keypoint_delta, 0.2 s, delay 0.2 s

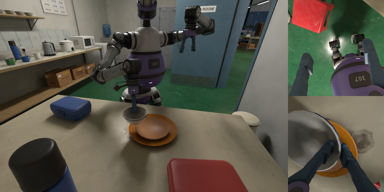R -48 353 564, 2 98 -22, -5 22 97, 8. L 285 117 909, 0 100 0, -85 0 -53, 100. Camera 454, 0 44 90, 100 0 0

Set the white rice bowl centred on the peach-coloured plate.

R570510507507502507504499491 L500500500
